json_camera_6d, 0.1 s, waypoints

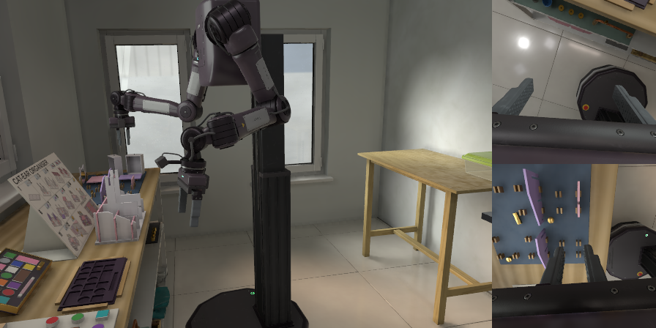R -578 -102 1702, 3 98 22, 97 -8 23, 26. L -158 138 973, -12 98 15, -41 -19 89, 110. Base. Camera 1251, -3 -97 -22
{"right": {"position": [-0.578, -0.102, 1.702], "rotation": [-0.245, -0.206, 0.947, 0.969, -0.079, 0.233], "gripper": 0.026}, "left": {"position": [-0.158, 0.138, 0.973], "rotation": [-0.901, -0.048, -0.430, -0.415, -0.187, 0.890], "gripper": 0.110}, "base": [0.000, 0.000, 0.000]}

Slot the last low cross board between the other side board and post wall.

{"right": {"position": [-0.577, -0.102, 1.700], "rotation": [-0.241, -0.207, 0.948, 0.970, -0.084, 0.228], "gripper": 0.026}, "left": {"position": [-0.157, 0.139, 0.972], "rotation": [-0.902, -0.052, -0.428, -0.412, -0.190, 0.891], "gripper": 0.110}, "base": [0.013, -0.031, -0.085]}
